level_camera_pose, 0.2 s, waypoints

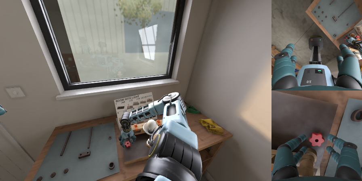R -59 641 437, 0 100 0, -91 0 -41, 53, tips 19 -35 131, 19 35 131, -19 35 131, -19 -35 131. L -342 122 105, 0 100 0, 46 0 89, 112, tips 19 66 131, 19 -66 131, -19 -66 131, -19 66 131. Base. Camera 1525, 0 44 90, 100 0 0
R485660359500600500409500459053t500500500i500500500m500500500r500500500 L415531276500600500546500589112t500500500i500500500m500500500r500500500 B500500500

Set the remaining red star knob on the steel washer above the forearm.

R485663359500600500407500464044t500505500i500495500m500495500r500505500
